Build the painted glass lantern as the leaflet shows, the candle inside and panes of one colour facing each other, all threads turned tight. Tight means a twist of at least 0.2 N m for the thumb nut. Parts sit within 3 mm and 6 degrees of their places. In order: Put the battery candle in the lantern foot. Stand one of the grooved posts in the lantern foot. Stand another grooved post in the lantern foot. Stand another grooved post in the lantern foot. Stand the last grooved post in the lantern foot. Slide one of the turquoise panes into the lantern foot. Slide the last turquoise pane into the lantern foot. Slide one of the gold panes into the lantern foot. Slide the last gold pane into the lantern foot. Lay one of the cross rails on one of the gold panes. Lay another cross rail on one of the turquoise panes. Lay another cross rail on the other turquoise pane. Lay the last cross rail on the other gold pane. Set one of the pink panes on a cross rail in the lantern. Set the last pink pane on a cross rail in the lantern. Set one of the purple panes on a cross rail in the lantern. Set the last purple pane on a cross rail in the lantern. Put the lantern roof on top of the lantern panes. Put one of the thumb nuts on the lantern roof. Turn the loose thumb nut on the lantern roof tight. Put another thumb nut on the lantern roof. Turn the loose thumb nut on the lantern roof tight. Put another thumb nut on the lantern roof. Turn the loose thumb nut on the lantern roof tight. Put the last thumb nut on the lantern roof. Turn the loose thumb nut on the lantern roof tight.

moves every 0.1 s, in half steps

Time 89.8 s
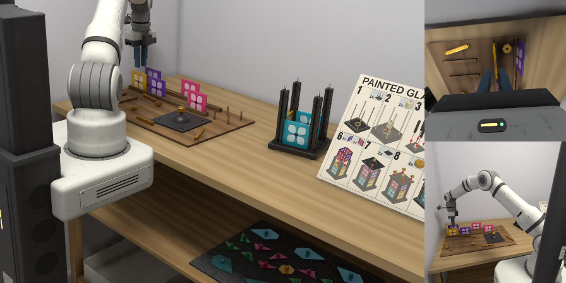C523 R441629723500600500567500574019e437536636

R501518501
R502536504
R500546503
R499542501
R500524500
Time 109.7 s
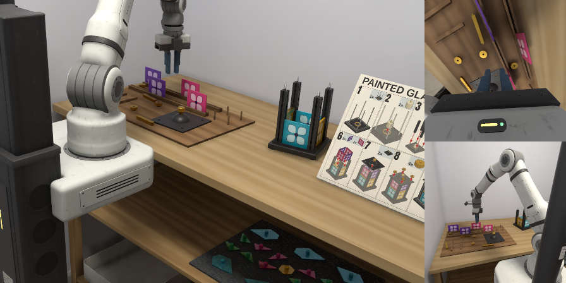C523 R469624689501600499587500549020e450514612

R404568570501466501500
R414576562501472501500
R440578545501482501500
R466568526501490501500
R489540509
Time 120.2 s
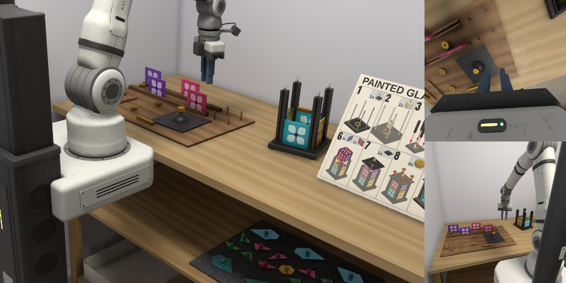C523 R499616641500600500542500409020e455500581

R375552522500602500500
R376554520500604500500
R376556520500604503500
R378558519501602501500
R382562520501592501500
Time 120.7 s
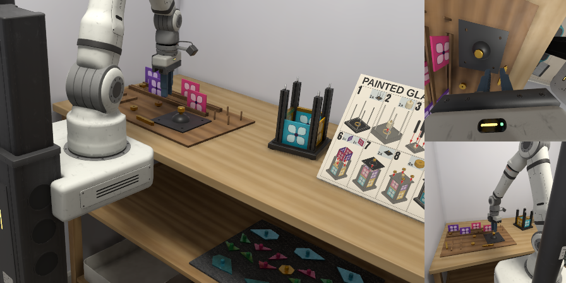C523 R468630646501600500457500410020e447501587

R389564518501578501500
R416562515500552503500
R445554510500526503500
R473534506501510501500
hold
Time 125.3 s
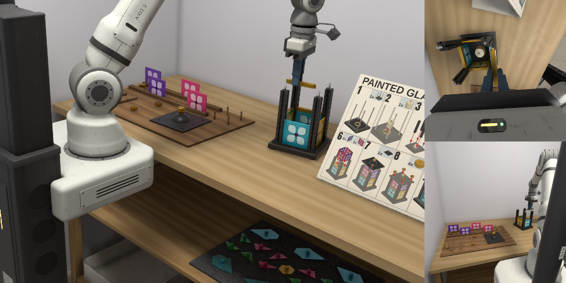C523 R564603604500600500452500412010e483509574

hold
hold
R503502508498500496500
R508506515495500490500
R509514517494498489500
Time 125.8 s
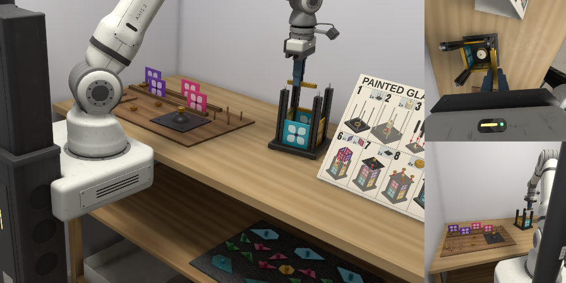C523 R565604606504600498452500412010e483510575

R509520514494498489500
R506522508
R502520504
R500516500
R499514499
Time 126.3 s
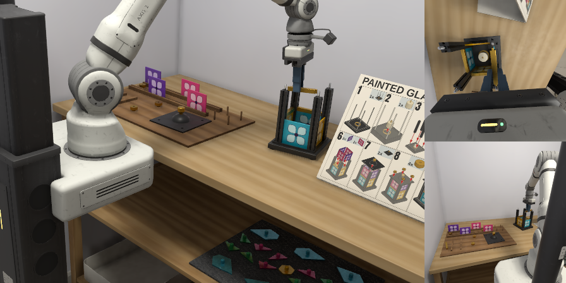C523 R566609608507600496453500412010e484511577

R497510500
R494506503
R494504503505500507500
R497506500508500515500
R500510500
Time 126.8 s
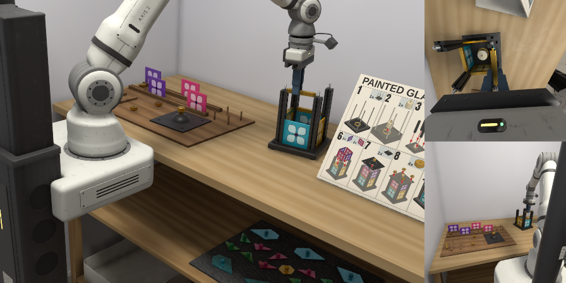C523 R566611608501600499452500412010e486512577

R501510499503500506500
R501506499
hold
hold
hold
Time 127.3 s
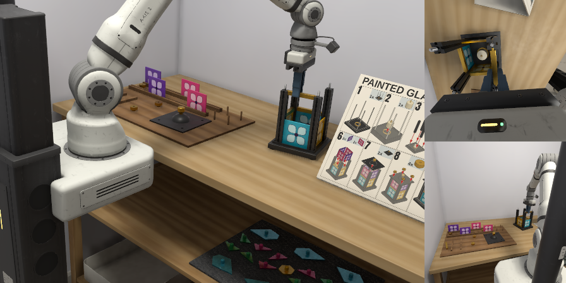C523 R566612608501600500452500412010e487513577

R500526500
R500554500500502500500
R500580500
R501584501
R500570500
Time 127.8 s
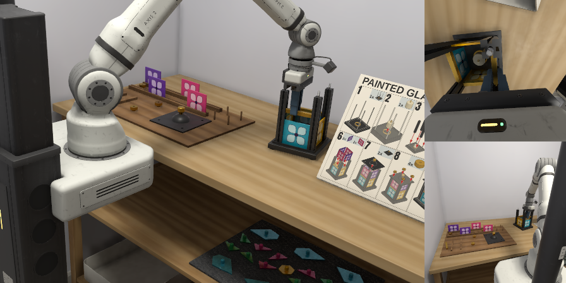C523 R566626608500600499452500412010e492517579

R500546500500500500510
R500520500
hold
hold
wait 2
R499468499
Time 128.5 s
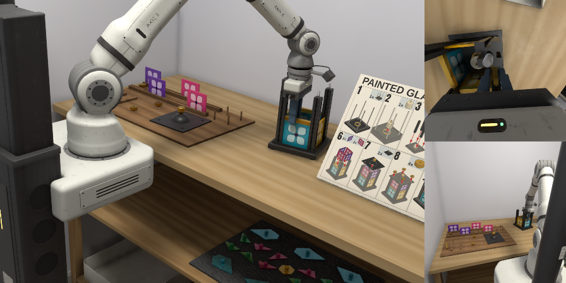C523 R566632608500600499452500412020e495519580

R499432499
R500394500
R499378501
R494384503
R483406509
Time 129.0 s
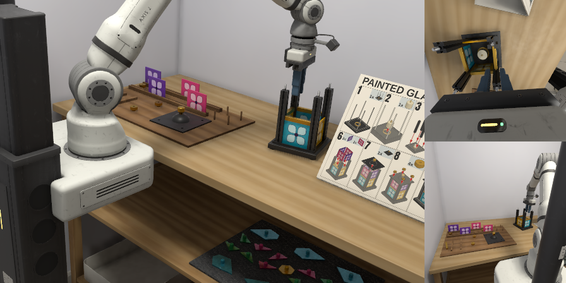C523 R566608608501600500452500412020e486512576

R452442529500500503500
R419472553502500504540
R391494569505500507540
R383506575505500510540
R382516574506500511540
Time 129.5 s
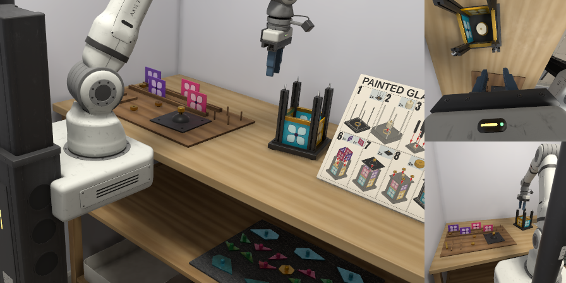C523 R546601621497600502452500413038e473505577

R380520575506500511540
R380522575508502512540
R380524575506502514540
R382526576506500514538
R382526576508500512500
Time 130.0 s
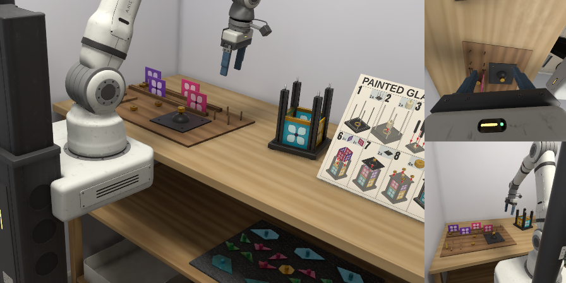C523 R516606640487599507451499413083e463503581

R380528575508500512500
R380530575508500512500
R382530576508500512500
R383530575508500512500
R383530575508500512500
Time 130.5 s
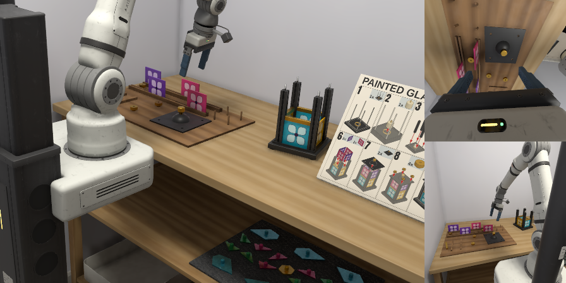C523 R487613659478597512451500413103e457503588

R383532575506500511500
R383532578506500511500
R383532578508500512500
R383534575508502512500
R383534575508502512500
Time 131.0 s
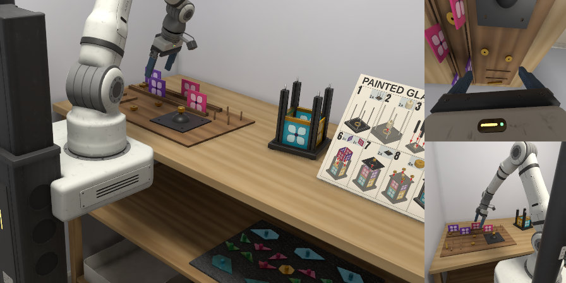C523 R458621678469594517451500413103e450507600

R383536575508500512500
R385536576508500512500
R385540576508500512500
R385540576508500512500
R389546575506500511500
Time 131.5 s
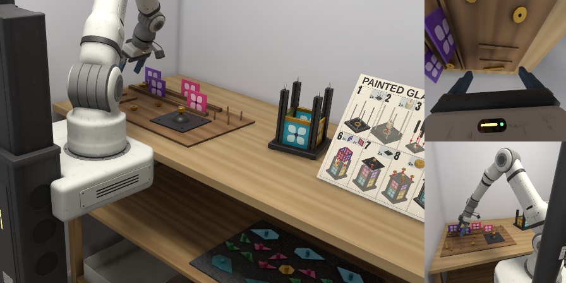C523 R429631697460589522451500413103e442515615

R396550570506500508500
R418552555
R444546538503500503500
R474528520
R490512508
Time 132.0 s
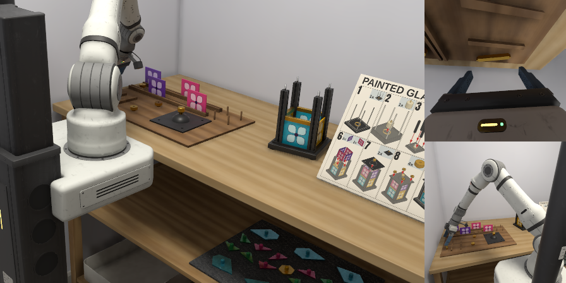C523 R411642709457587524451500413103e435526627

hold
hold
hold
R503520503
R504540504
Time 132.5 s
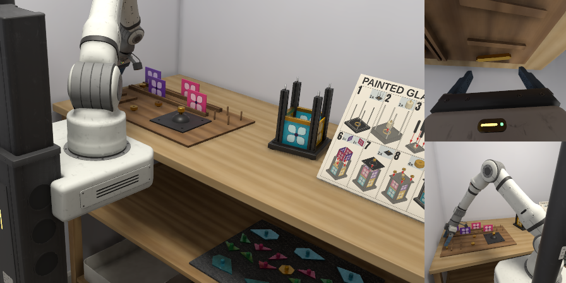C523 R410643709457587525451500413103e435527628

R503552503
R501544501
R500526500
R500510500
hold
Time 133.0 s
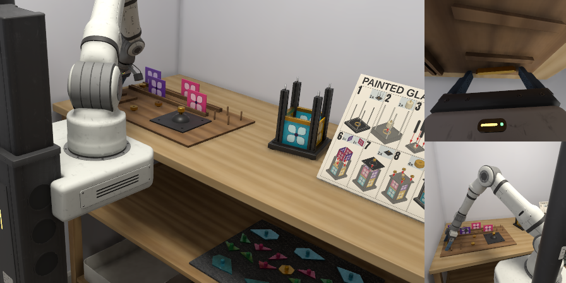C523 R411652710457587524451500413103e435532632

R500500497500500500472
R500500500
hold
hold
hold
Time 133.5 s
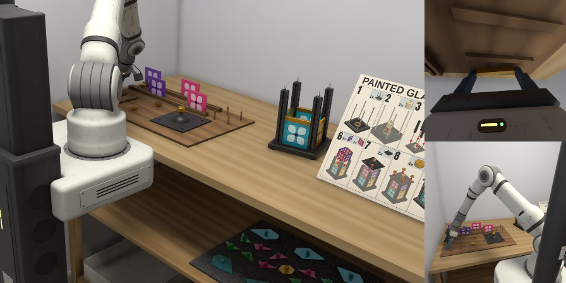C523 R411652710457587524451500413086e435532632

hold
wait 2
R501474499
R506450497500502500500
R530438484500506500500
R558446469500512500500
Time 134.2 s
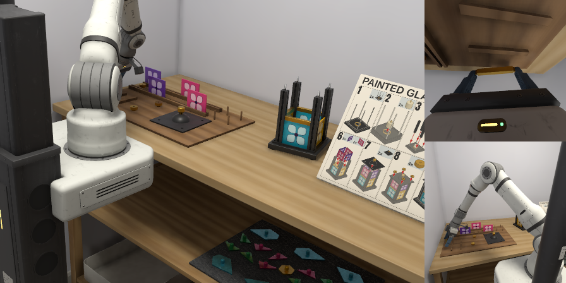C523 R413644709457587525449500414086e436527628

R589466456500516500500
R604484448500518500500
R611502444500520500500
R606510445500520500500
R587516455499514499500
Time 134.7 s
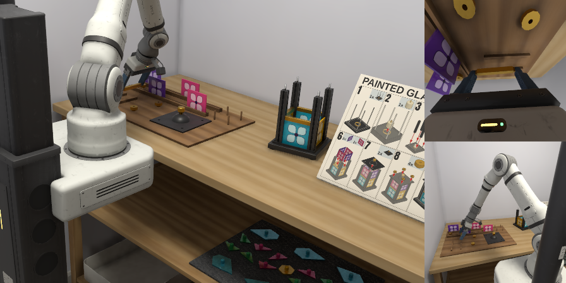C523 R438641696461586533436500423086e447518618

R561518469499508499500
R530514484
R511506494
hold
hold
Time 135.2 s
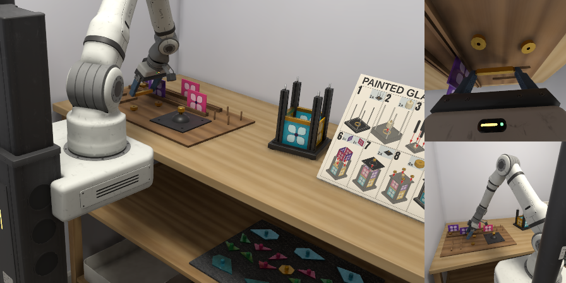C523 R446643692463587533433500425086e451518617

R500516500
R500530500
R501534501
R501524501
R501518499
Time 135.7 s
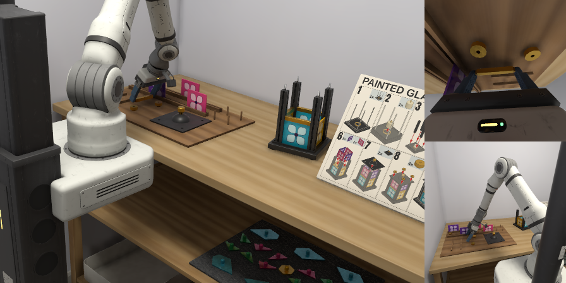C523 R446649692463587533434500425086e452521620

R500516500
R500512500
hold
hold
hold
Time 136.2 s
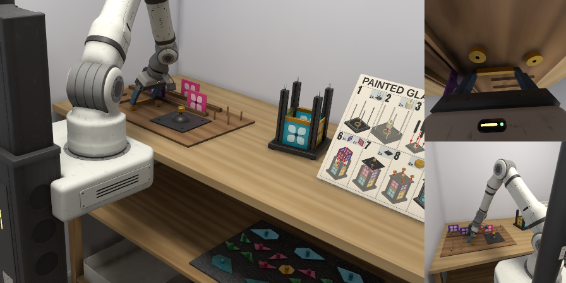C523 R446651692463587533434500425086e453523622

R500498500500500500517
hold
hold
hold
hold
hold
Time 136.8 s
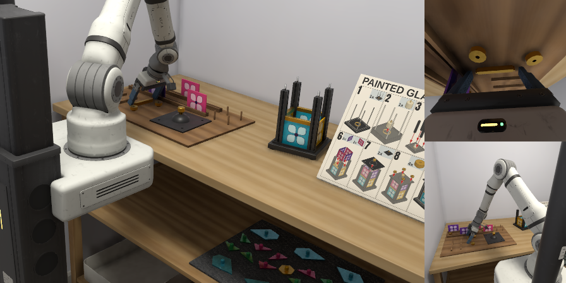C523 R446651692463587533434500425103e453523622

R500472500
R499444499499492499460
R498434493494462489460
R499444489488430481460
R502454489487412472460
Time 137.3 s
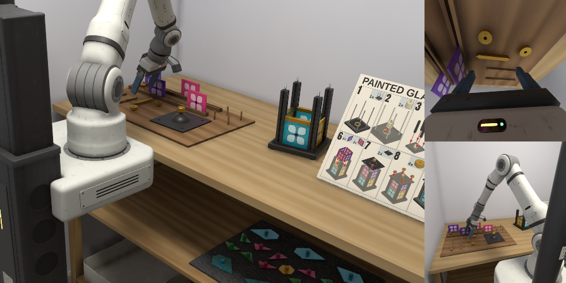C523 R446639691463591517460501408088e451518617

R502456489490408469460
R501460490494416471460
R500468494497428476460
R498492496502438480460
R496514496505440480465
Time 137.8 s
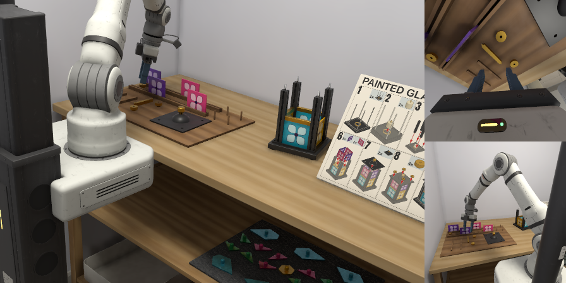C523 R446632689481598495525500403043e445518618

R496534496510430477500
R497542500512418475500
R497542500513426480500
R497538503511446485500
R497524500507472493500
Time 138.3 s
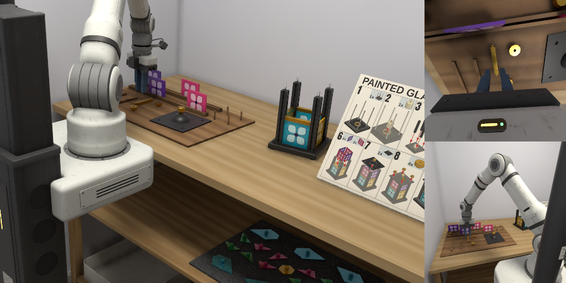C523 R445641689499600499571500430021e440520621

R500510500503490497500
hold
hold
R500498500500500500500
R500508500
R501530501
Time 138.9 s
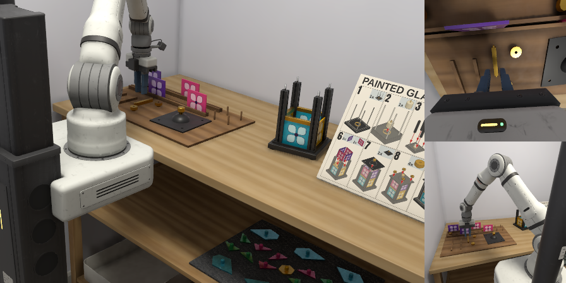C523 R445643689500600500575500434021e439520621

R503548500501500499500
R503554500
R500540500
R500522500
hold
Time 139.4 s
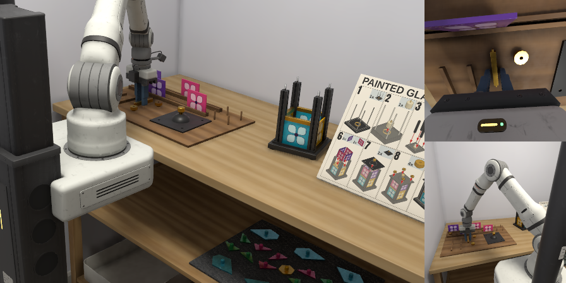C523 R446653689501600500575500434021e440525626

hold
R500500500500500500479
hold
hold
hold
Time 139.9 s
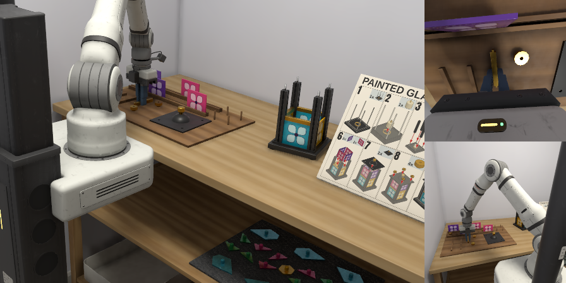C523 R446653689501600500575500434010e440525626

hold
hold
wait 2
R501470499
R504438496
R519402488
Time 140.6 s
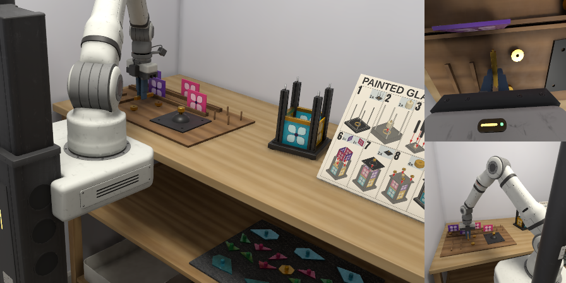C523 R446645689501600501575500434010e440522623

R541388475500498500500
R566388463499496501500
R584402452499494501500
R596418444500494500500
R605428441499494499500
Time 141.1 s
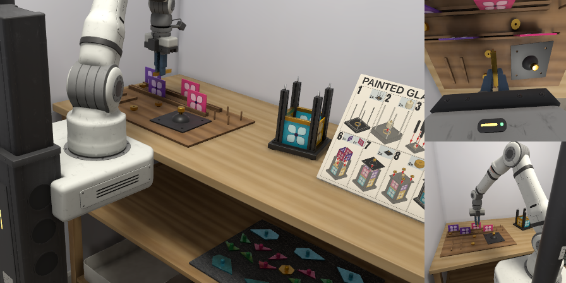C523 R463622679500600501577501436010e445509605

R609438437499494499500
R613446435499494499500
R617452434499494499500
R617456434499494499500
R619462435
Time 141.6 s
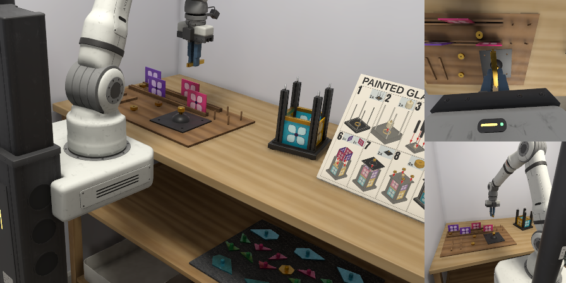C523 R493608661500600500580500441010e453503591

R620466433499496499500
R623466433500494500500
R621468432500492500500
R621472432499494499500
R623474433499494499500
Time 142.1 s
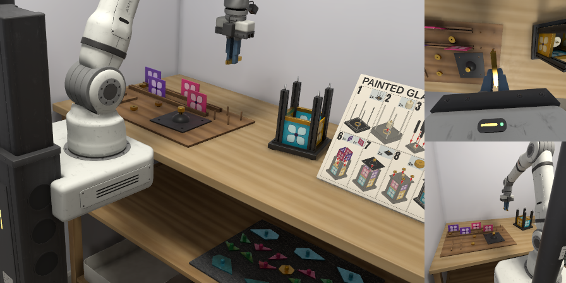C523 R523600644499600500583501444010e462503584

R623476433500494497500
R624478432500494497500
R623482430499494499500
R624484432499494499500
R624490432499494499500
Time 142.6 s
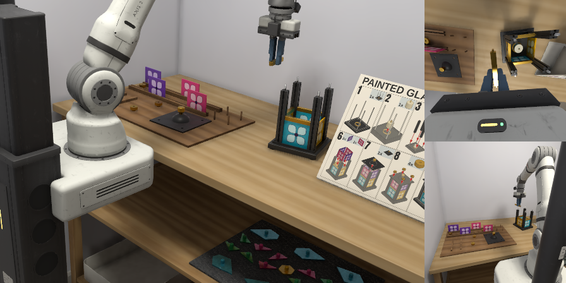C523 R554595626500600500586501449010e475507581

R624496432
R621510432500496500500
R614524436500496500500
R586540453
R550548472
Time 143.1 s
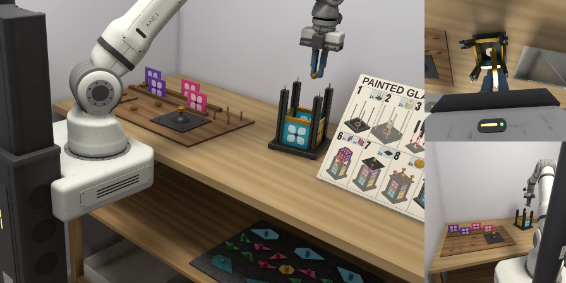C523 R580600611499600500587501452010e494518579

R521536489
R506514497500500497500
hold
hold
hold
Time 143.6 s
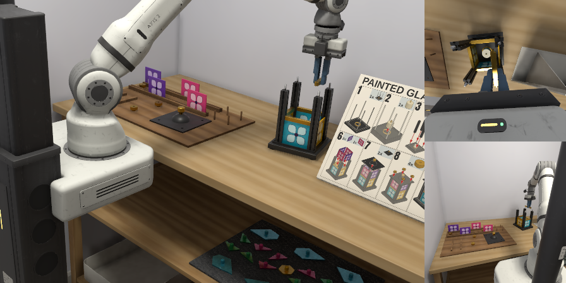C523 R582603610500600500587500452010e497520579

R507502498504500498500
R513504495507500495500
R517512494511500494500
R514518494511500494500
R510522495
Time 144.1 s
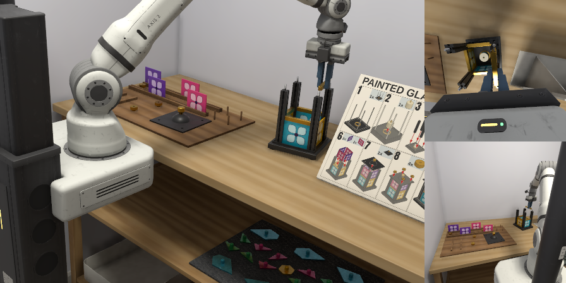C523 R585606609504600507587500452010e497520577

R504520498
R501518501
R500514500
R498510496
R495506493
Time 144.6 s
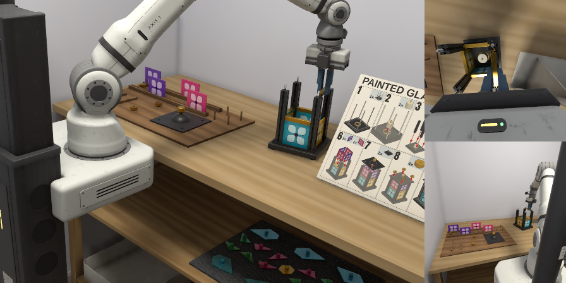C523 R585610609504600507587500452010e498521577

R497504494492500503500
R499506499485500508500
R500510500485500508500
R501510501
R501506501
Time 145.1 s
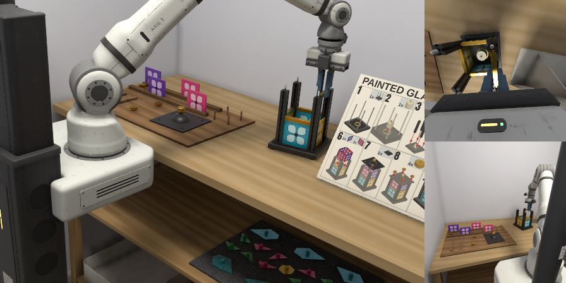C523 R585612609500600499587499452010e501524579

hold
hold
hold
R499526499
R499554499
R500580500
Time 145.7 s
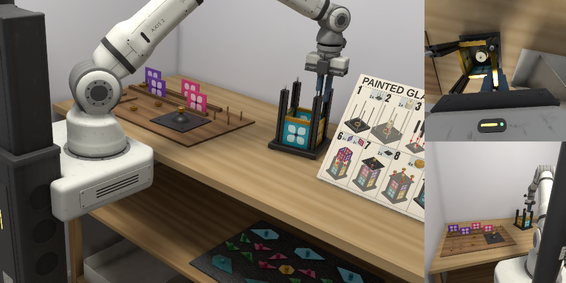C523 R585617609500600499588499452010e502525580

R501584501
R499570501
R500546500500500500510
R499520499
hold
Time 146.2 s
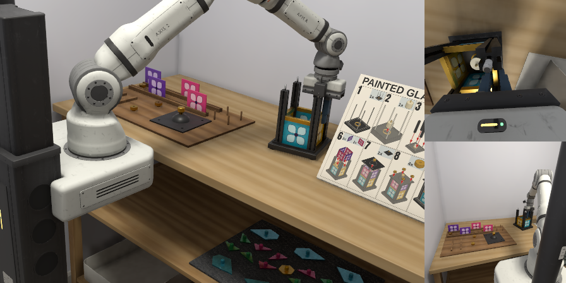C523 R585632609500600499588500452020e506530581

hold
hold
R500500500
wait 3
R500468500
R500432500
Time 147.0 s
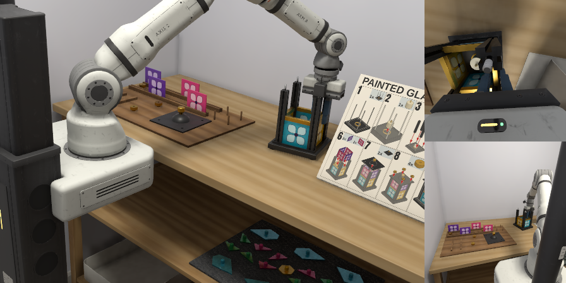C523 R585631609500600499588500452020e506530581

R500392500
R497378500
R494380503
R482400511500496500500
R452432535500486500500
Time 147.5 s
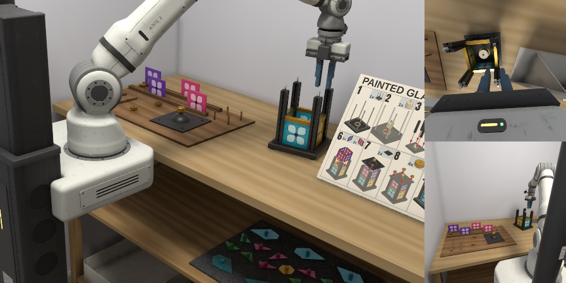C523 R583603610501600499588499452020e498521579

R418460558501474501497
R395484574501462501500
R388498579500454500500
R388510582500450500500
R388514582500450500500
